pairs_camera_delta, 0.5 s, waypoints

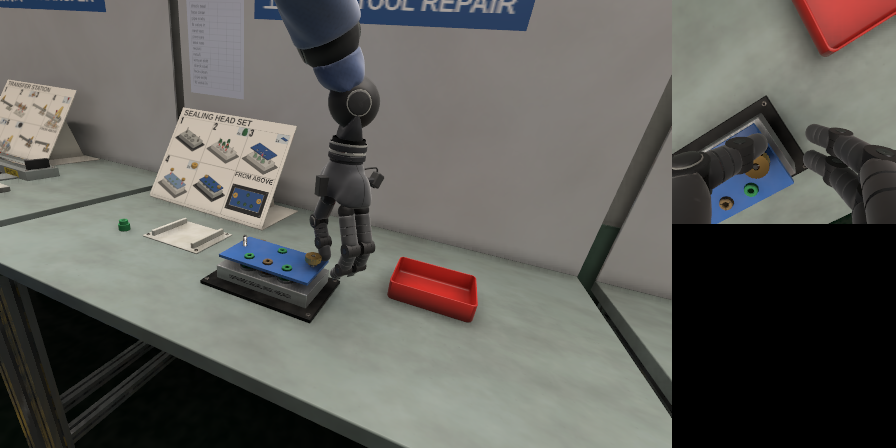R -4 62 563, -12 92 37, 54 37 -75, 39, tips 0 -29 176, 15 32 178, -15 32 178. Base. Camera 351, 11 -92 -37

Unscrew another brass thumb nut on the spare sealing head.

position x=-37 y=-9 z=+6 rotation rx=+0.0 ry=+0.2 rz=-0.3 grip=+8 thumb thumb_x=+0 thumb_y=-6 thumb_z=+1 index index_x=+0 index_y=-1 index_z=+0 middle middle_x=+0 middle_y=+0 middle_z=+0 | base forward=+0 left=+1 turn_left=+0.0
